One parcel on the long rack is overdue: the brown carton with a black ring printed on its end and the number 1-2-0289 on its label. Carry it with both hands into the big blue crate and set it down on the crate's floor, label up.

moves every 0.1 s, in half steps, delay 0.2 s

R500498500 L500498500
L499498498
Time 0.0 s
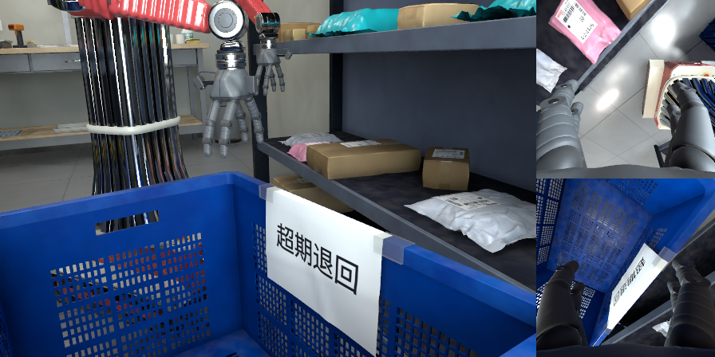C516 R480546473500600500545500589126t518426647i518574647m482574647r482426647e403463485 L500535668500600500455500411126t518574647i518426647m482426647r482574647e467435732

L496502493496496501500
R498496501 L492510482491488503500
L490518470486480507500e498518494
L487522456480472511500e501526489
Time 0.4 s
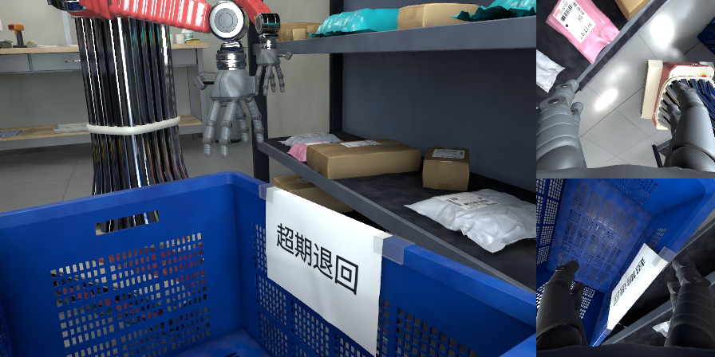C516 R480546473500600500545500589126t518426647i518574647m482574647r482426647e403463485 L500536667499600498457498410126t518574647i518426647m482426647r482574647e467436731

L485526444477466512500e498532488
L482532430472458516500e497540484
L486532416467450520500e497546480
L490530404464442525500e499552473
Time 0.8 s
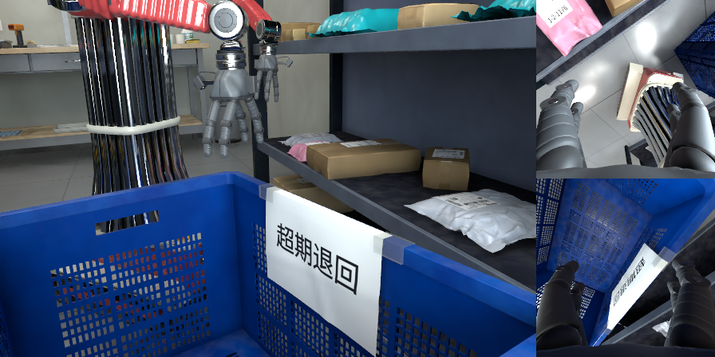C516 R480546473500600500545500589126t518426647i518574647m482574647r482426647e403463485 L497541656493598482479481404126t518574647i518426647m482426647r482574647e467442729

L494526396464436529500e500552468
L499526386460430533500e502556461
L506522382462428536500e501560455
L515520378461424541500e505562447
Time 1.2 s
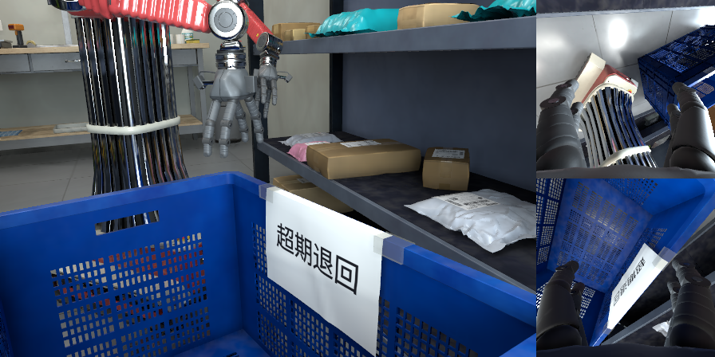C516 R480546473500600500545500589126t518426647i518574647m482574647r482426647e403463485 L495548633489587452528457414126t518574647i518426647m482426647r482574647e467453724

L525516381462422545500e508558442
L534516383463420547500e508556436
L540516389466420548500e509554429
L545518396467420552500e511550422
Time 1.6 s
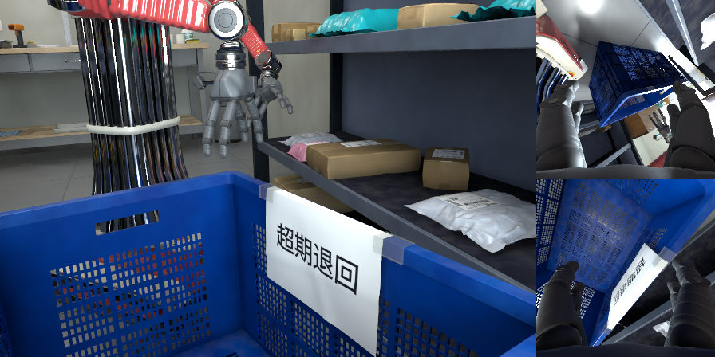C516 R480546473500600500545500589126t518426647i518574647m482574647r482426647e403463485 L498552609498570428576455454126t518574647i518426647m482426647r482574647e468466712

L548522405470422553500e514544417
L549526415473424550500e515538414
L547526427474426547500e514532413
L547528435475426545500e517524409
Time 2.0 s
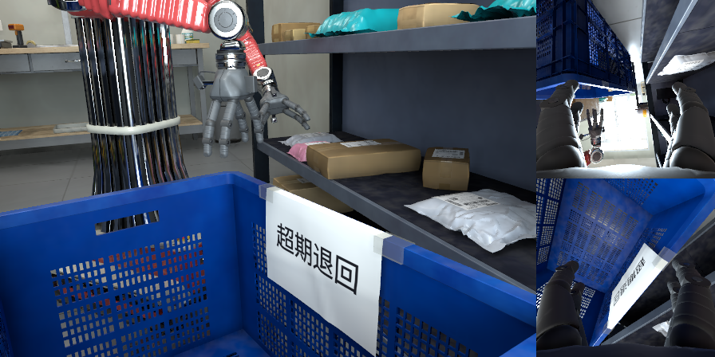C516 R480546473500600500545500589126t518426647i518574647m482574647r482426647e403463485 L509556585521554418598487517126t518574647i518426647m482426647r482574647e470477695

L544526445478430539500e518518411
L541526452480434534500e516514410
L536520464483440529500e512506418
L534514469483442525500e511502420
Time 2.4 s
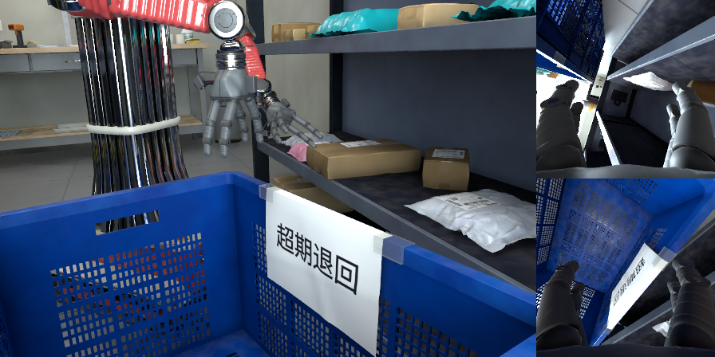C516 R480546473500600500545500589126t518426647i518574647m482574647r482426647e403463485 L521563570549550429568528568126t518574647i518426647m482426647r482574647e473483676

L530510477486446520500e508500425
L526504483488452515500e506496432
L521498487489456512500e506494439
L518496492490462508500e503494448
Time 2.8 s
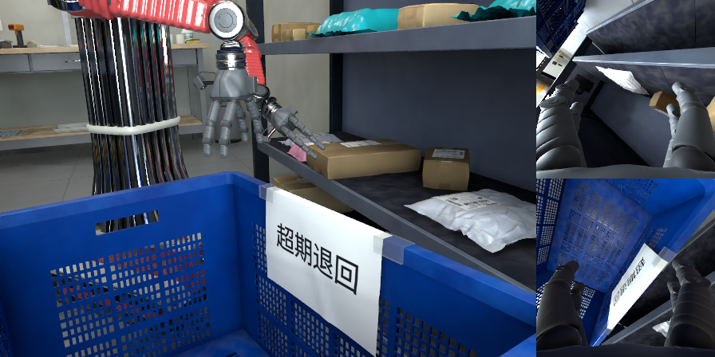C516 R480546473500600500545500589126t518426647i518574647m482574647r482426647e403463485 L528567565565552445534545583126t518574647i518426647m482426647r482574647e476484659

L515496495491468505500e501494455
L511492496492474503500e502494463
L508492497496482501500e500496475
L506494498498488501500e499498484
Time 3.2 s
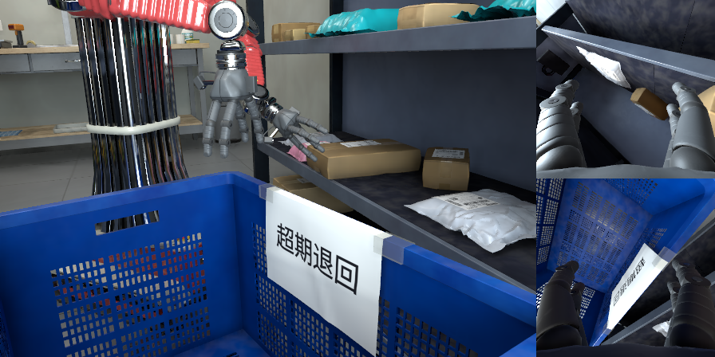C516 R480546473500600500545500589126t518426647i518574647m482574647r482426647e403463485 L533567563576553463503554584126t518574647i518426647m482426647r482574647e477482647

L502496499498494501500
hold
hold
hold
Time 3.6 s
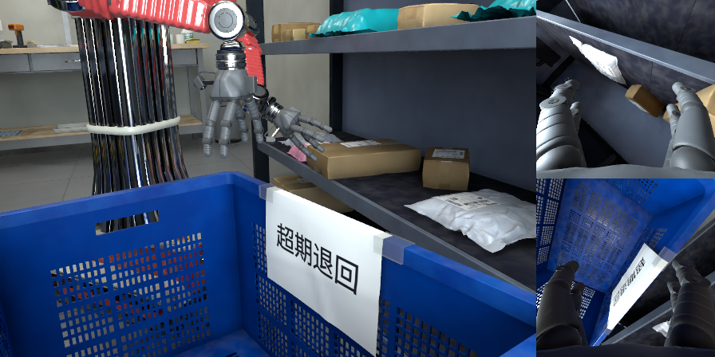C516 R480546473500600500545500589126t518426647i518574647m482574647r482426647e403463485 L534566562578553468496556583126t518574647i518426647m482426647r482574647e477482643

hold
L498494501
hold
hold
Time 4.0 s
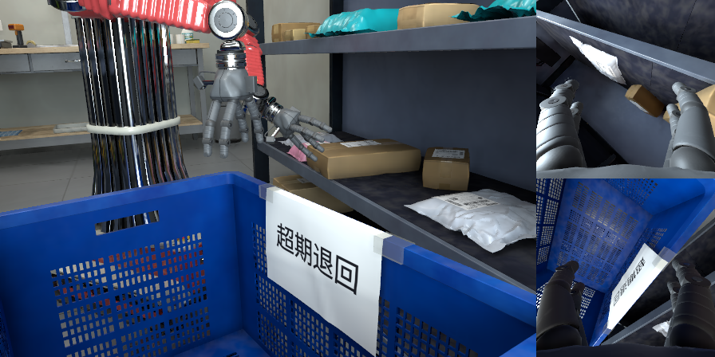C516 R480546473500600500545500589126t518426647i518574647m482574647r482426647e403463485 L534566562578553468497556583126t518574647i518426647m482426647r482574647e477482643

hold
Lt500501499i500499499m500499499r500501499
Lt500508496i500492496m500492496r500508496
Lt500518489i500482490m500482490r500518490
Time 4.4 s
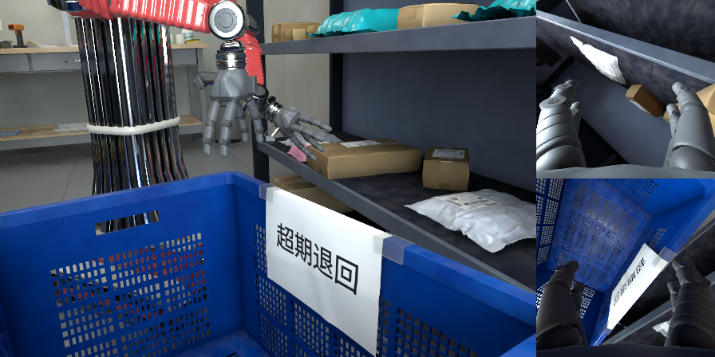C516 R480546473500600500545500589126t518426647i518574647m482574647r482426647e403463485 L534566562578553468497556583126t518574647i518426647m482426647r482574647e477482644

Lt500523484i500476485m500475485r500524485
Lt500521484i500479485m500479485r500521485
Lt500512490m500487490
Lt500504496i500493495
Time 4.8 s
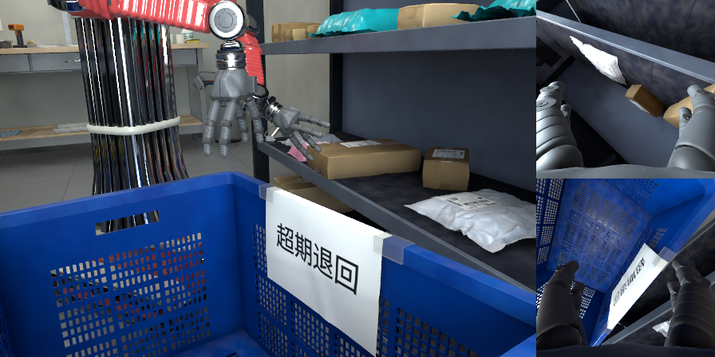C516 R480546473500600500545500589126t518426647i518574647m482574647r482426647e403463485 L534566562578553468497556583126t518594634i518407636m482407636r482593636e477482644

Lt500500499i500497498r500503498
hold
R501498502497494499500t500503500i500497500m500497500r500503500 Lt500497502i500505503m500504502r500496502
R502498506493484498500t500506500i500494500m500494500r500506500 Lt500495504i500506504m500506504
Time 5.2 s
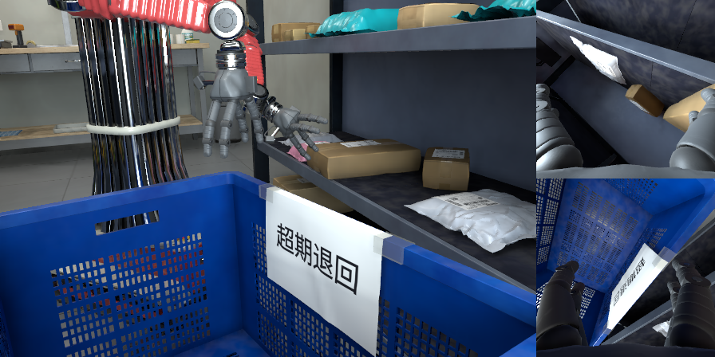C516 R480546473500600500545500589126t518426647i518574647m482574647r482426647e403463485 L534566562578553468497556583126t518601627i518398629m482398629r482601630e477482644

R503500509489472498500t500509500i500491500m500491500r500509500 Lm500506503r500494503
R505500513485456499500t500510500i500490500m500490500r500510500 Lt500496504i500505503m500505503r500496502
R508500516483446500500t500509500i500489500m500489500r500511500 Lt500497502i500503502m500503502r500497502
R510500518483444500500t500507500i500489500m500489500r500511500 Lt500490506i500514508m500513508r500486508
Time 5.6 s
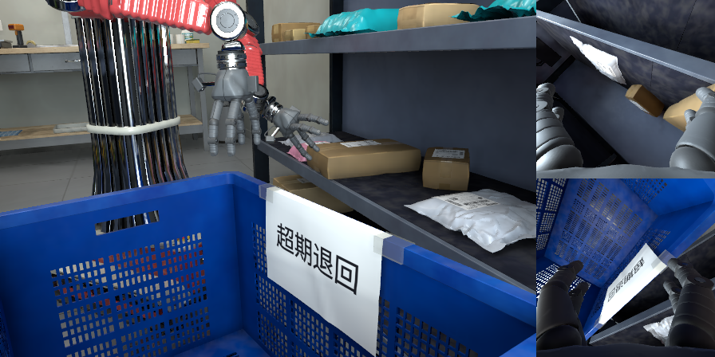C516 R481546474502600494530505595116t518434647i518566647m482566647r482434647e402463485 L534566562578553468497556583126t518597631i518403632m482405633r482594633e477482644

R508502518484444501500t500506500i500489500m500489500r500511500 Lt500498501i500501500m500501500r500500501
R508502518486444503500t500505500i500489500m500489500r500511500 Li500500499r500502498
R510502518487444506500t500506500i500489500m500489500r500511500 Li500495497
R510500516488444508500t500507500i500496500m500496500r500504500 Lm500497498
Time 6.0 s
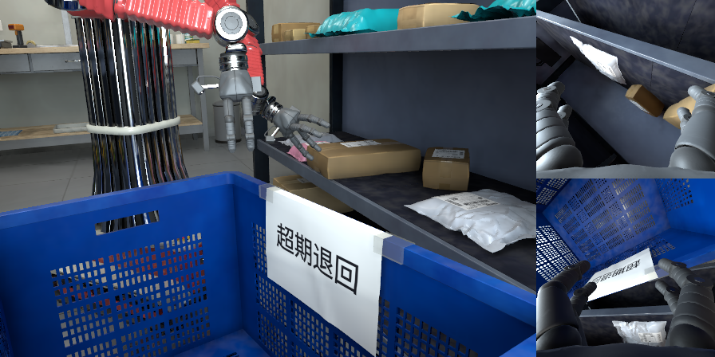C516 R483547477506598483488518598093t518444647i518553647m482553647r482447647e402462484 L534566562578553468497556583126t518591635i518411637m482412637r482588638e477482644

R510500518490444508500t500508500i500496500m500496500r500504500
R510502518492444509500t500509500i500497500m500497500r500503500
R510502518494444508500t500504500i500488499m500488499r500512499
R510502518497444510500t500497500i500500499m500500499r500500499
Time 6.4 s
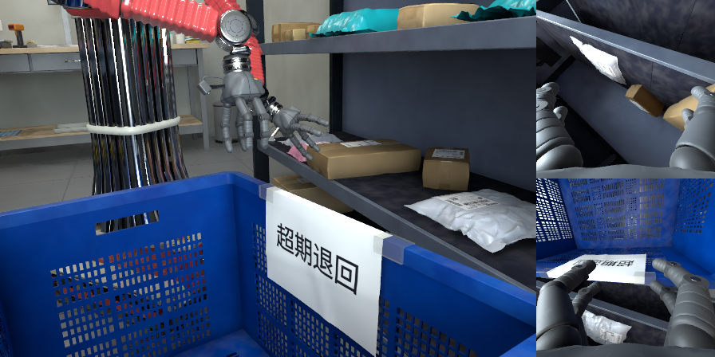C516 R485548480508597478452523585079t518451647i518546647m482546647r482454647e404461484 L534566562578553468497556583126t518593633i518407634m482408634r482591635e477482644

R510502518499444511500t500499500i500501500m500501500r500499500
R512500517501444510500i500502500m500502500r500498500
R510500518503442509500t500504499i500501500m500501500r500499500
R510502518505442509500
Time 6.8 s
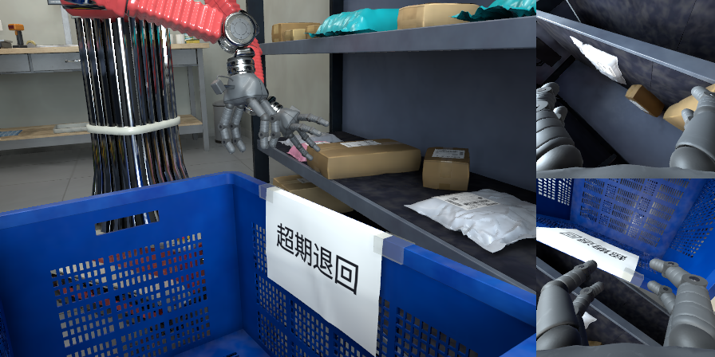C516 R489549485510598480417519552073t518453647i518542647m482542647r482458647e407460485 L534566562578553468497556583126t518593633i518407634m482407634r482591635e477482644

R512500515507446508500i500501500m500501500r500499500
R509500514506456506500t500501500
R505500509505466502500
R504498507504476501500
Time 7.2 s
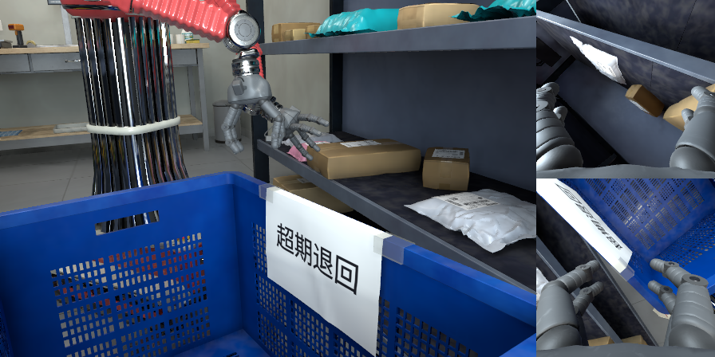C516 R491550488510599488402512515070t518457646i518542646m482542646r482457646e410458485 L534566562578553468497556583126t518593633i518407634m482407634r482591635e477482644

R503498503503486501500
R501498502503494501500
hold
hold
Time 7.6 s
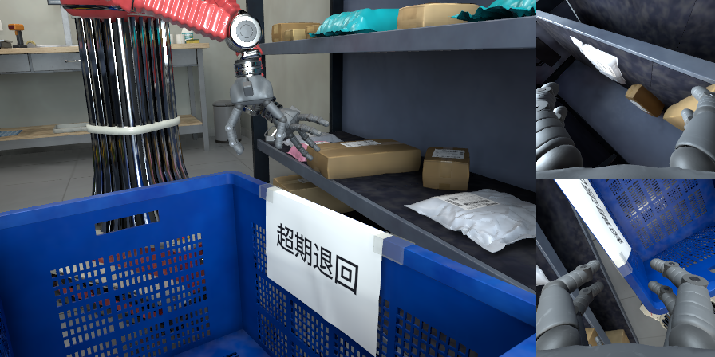C516 R492550490510599493401510500070t518457646i518543646m482543646r482457646e411458486 L534566562578553468497556583126t518593633i518407634m482407634r482591635e477482644

hold
hold
R498496501
R498494501
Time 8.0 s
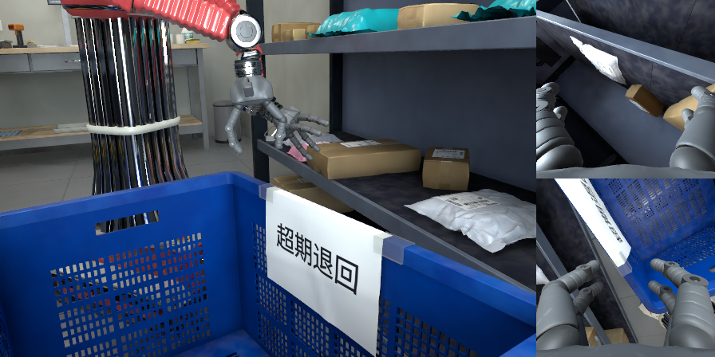C516 R492550490510599494401510500070t518457646i518543646m482543646r482457646e411458486 L534566562578553468497556583126t518593633i518407634m482407634r482591635e477482644

R498494501
hold
hold
hold
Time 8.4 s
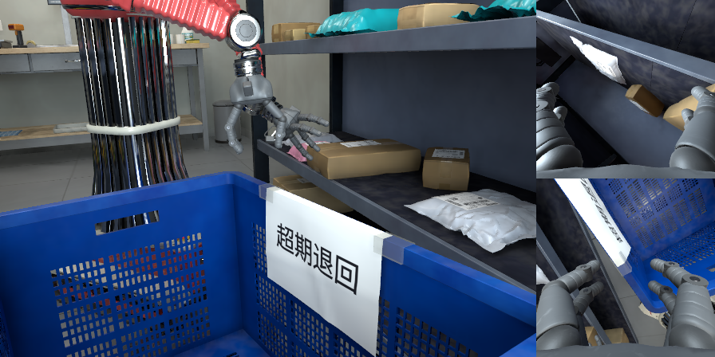C516 R492550490510599493401510500070t518457646i518543646m482543646r482457646e411457485 L534566562578553468497556583126t518593633i518407634m482407634r482591635e477482644

hold
hold
hold
Re499502492 L500494500e509506508
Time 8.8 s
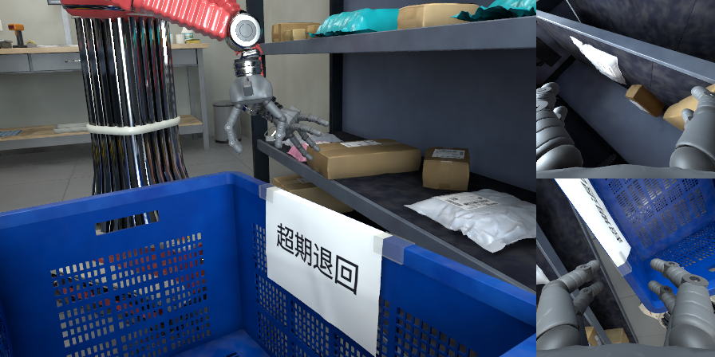C516 R492550490510599493401510500070t518457646i518543646m482543646r482457646e411457485 L534566562578553468497556583126t518593633i518407634m482407634r482591635e477482644

Le513510513
R498496501e497510491 Le511512513
Re497510491 Le510512511
R500494500e496512489 Le513516513
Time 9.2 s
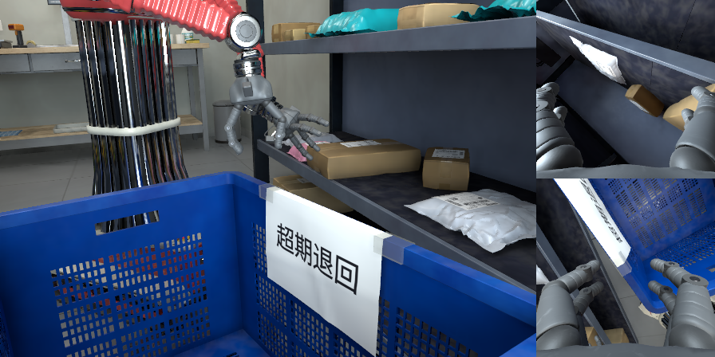C516 R492550490510599493401510500070t518457646i518543646m482543646r482457646e411458484 L534566563578553468497555583126t518593633i518407634m482407634r482591635e478483645

Re498512488 Le513516514
Re496514489 L498496501e513518514
R498496501e495516487 Le514520516
Re497518484 Le516522516
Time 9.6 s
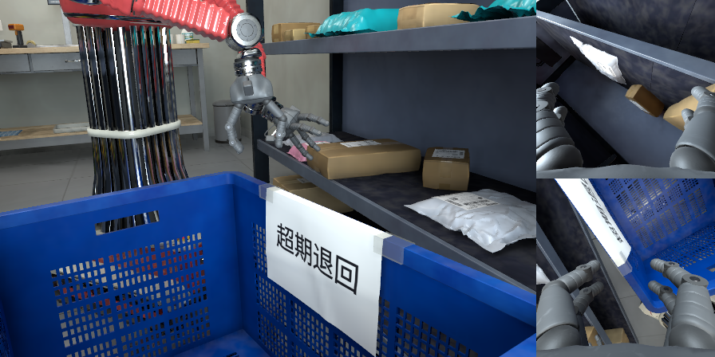C516 R492550490510599493401510500070t518457646i518543646m482543646r482457646e410460482 L534565562578553468497555583126t518593633i518407634m482407634r482591635e481486648

Re497518484 Le516524516
Re497520484 Le516526516
Re497522484 Le516528516
Re497522484 Le518528515
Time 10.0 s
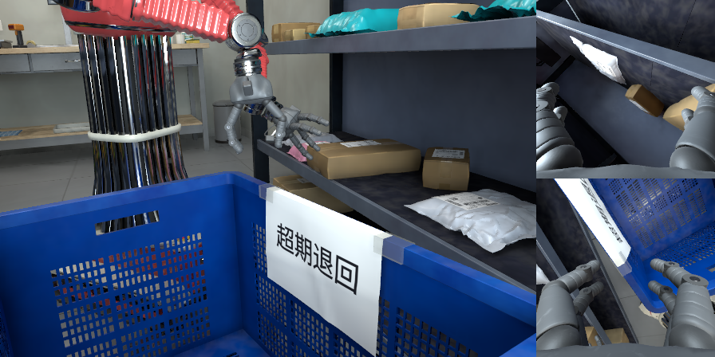C516 R492550490510599493401510500070t518457646i518543646m482543646r482457646e409464479 L534565563578553468497555583126t518593633i518407634m482407634r482591635e484491652

Re496524482 Le520528514
Re498526482 Le520532514
Re498526482 L500494500e518534515
R500494500e499526484 Le518534515
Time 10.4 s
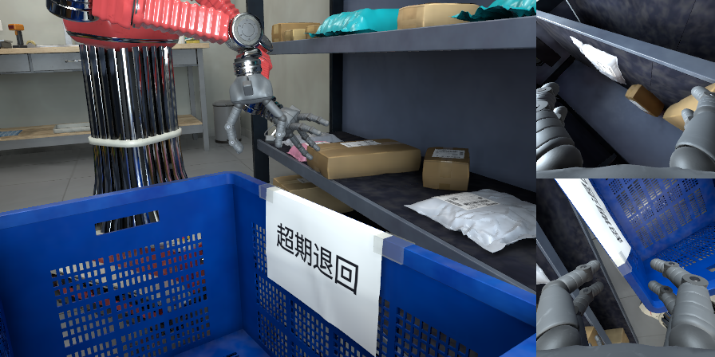C516 R492550490510599493401510500070t518457646i518543646m482543646r482457646e409469475 L534565563578553468497555583126t518593633i518407634m482407634r482591635e488497655

Re499528484 L500496500e518534511
Re500528483 Le518534511
Re501528485 Le518536511
Re501528485 Le518536509
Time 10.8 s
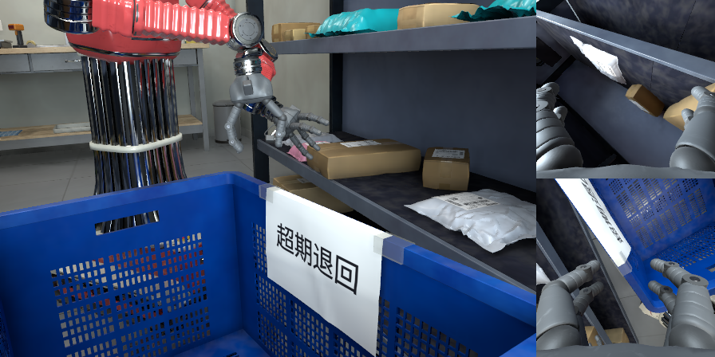C516 R492549490510599493401510500070t518457646i518543646m482543646r482457646e408475471 L534565563578553468497555583126t518593633i518407634m482407634r482591635e492504658

Re501530485 Le518536509
Re503530484 Le517536507
Re504530486 Le517536507
Re504528486 Le516536505
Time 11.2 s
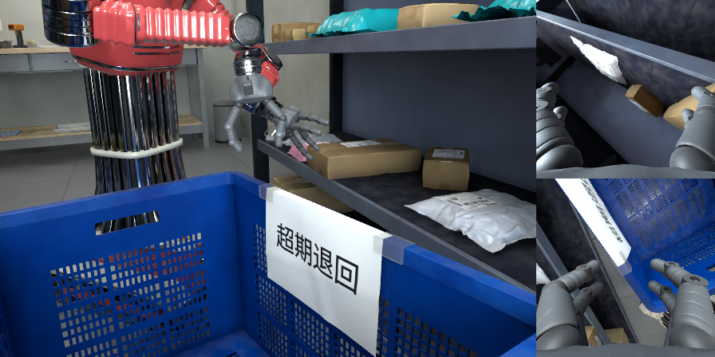C516 R492549490510599493401510500070t518457646i518543646m482543646r482457646e408481468 L534565563578553468497555583126t518593633i518407634m482407634r482591635e496512660

R499496503e504530486 Le516536503
Re504530488 Le516536503
Re506528487 Le515536501
Re506528487 Le515536501
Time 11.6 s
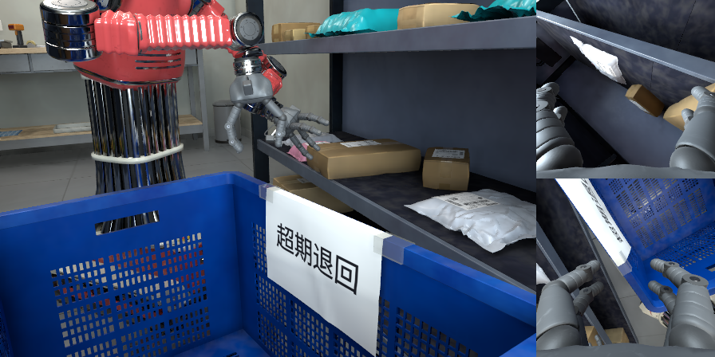C516 R492549490510599493401510500070t518457646i518543646m482543646r482457646e409488464 L534565562578553468497555583126t518593633i518407634m482407634r482591635e500520662

Re506530487 Le517536500
Re506530487 Le516538499
Re509532489 Le516540497
Re509530489 Le518538496
